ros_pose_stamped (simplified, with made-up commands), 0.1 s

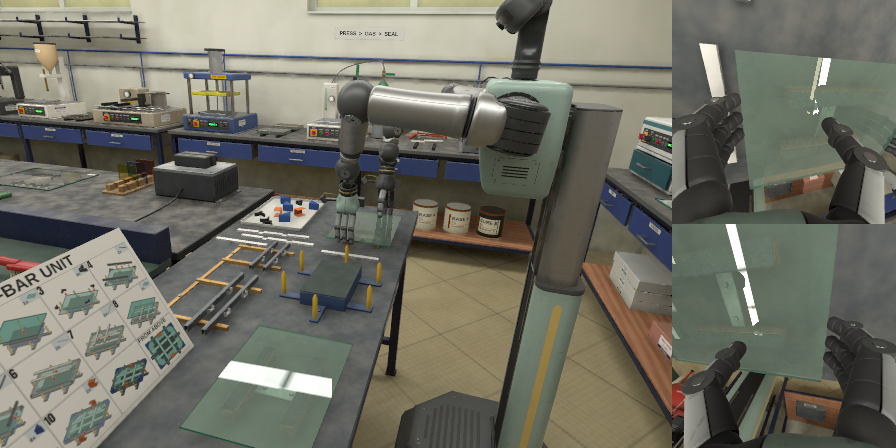R 444 -306 927, -2 25 -97, 3 -97 -26, 92, tips 0 -55 145, 23 55 147, 0 55 147, -23 55 147. L 516 -94 927, 1 -25 -97, 4 -97 25, 92, tips 0 55 145, 23 -55 146, 0 -55 146, -23 -55 146. Base. Camera 162 1193 1456, 28 -89 -36, -95 -31 3
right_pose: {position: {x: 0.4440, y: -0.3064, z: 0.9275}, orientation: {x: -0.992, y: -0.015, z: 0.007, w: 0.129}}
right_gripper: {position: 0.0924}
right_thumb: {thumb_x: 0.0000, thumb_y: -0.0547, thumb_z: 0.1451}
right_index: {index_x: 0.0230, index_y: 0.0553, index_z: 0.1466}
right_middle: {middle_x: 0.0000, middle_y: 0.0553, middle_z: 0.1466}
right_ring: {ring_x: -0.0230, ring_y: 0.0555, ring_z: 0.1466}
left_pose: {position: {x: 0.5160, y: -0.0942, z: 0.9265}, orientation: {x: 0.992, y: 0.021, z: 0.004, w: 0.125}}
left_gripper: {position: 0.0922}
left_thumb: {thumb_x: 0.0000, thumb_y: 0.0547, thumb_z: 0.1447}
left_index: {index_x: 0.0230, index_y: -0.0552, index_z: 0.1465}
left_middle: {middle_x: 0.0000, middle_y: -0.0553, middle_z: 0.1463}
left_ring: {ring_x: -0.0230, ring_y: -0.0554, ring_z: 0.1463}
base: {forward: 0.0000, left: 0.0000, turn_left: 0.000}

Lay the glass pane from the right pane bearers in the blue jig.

right_pose: {position: {x: 0.4448, y: -0.2910, z: 0.9544}, orientation: {x: -0.991, y: -0.019, z: 0.005, w: 0.132}}
right_gripper: {position: 0.0765}
right_thumb: {thumb_x: 0.0000, thumb_y: -0.0548, thumb_z: 0.1453}
right_index: {index_x: 0.0230, index_y: 0.0465, index_z: 0.1466}
right_middle: {middle_x: 0.0000, middle_y: 0.0466, middle_z: 0.1465}
right_ring: {ring_x: -0.0230, ring_y: 0.0454, ring_z: 0.1466}
left_pose: {position: {x: 0.5138, y: -0.0880, z: 0.9537}, orientation: {x: 0.991, y: 0.021, z: 0.003, w: 0.130}}
left_gripper: {position: 0.0775}
left_thumb: {thumb_x: 0.0000, thumb_y: 0.0551, thumb_z: 0.1447}
left_index: {index_x: 0.0230, index_y: -0.0470, index_z: 0.1472}
left_middle: {middle_x: 0.0000, middle_y: -0.0470, middle_z: 0.1471}
left_ring: {ring_x: -0.0230, ring_y: -0.0471, ring_z: 0.1471}
base: {forward: -0.0001, left: 0.0000, turn_left: 0.000}
